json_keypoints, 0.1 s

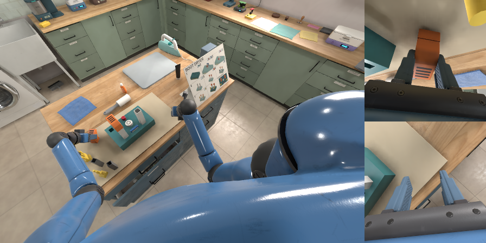R 544 -169 1036, 50 5 -86, -23 -96 -19, 52. L 636 361 947, 46 -18 -87, 37 93 0, 37. Base. Camera 95 -25 1710, 49 -19 -85, -36 -93 0
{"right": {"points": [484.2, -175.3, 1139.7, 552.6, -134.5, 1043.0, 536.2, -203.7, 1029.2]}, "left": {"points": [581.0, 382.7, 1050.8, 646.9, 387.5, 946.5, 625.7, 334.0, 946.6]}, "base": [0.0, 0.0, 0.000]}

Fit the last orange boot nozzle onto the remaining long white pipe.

{"right": {"points": [484.1, -175.4, 1139.7, 552.6, -134.5, 1043.0, 536.1, -203.7, 1029.2]}, "left": {"points": [581.0, 382.3, 1067.4, 640.1, 369.7, 963.2, 632.6, 350.9, 963.2]}, "base": [0.0, -0.1, 0.000]}
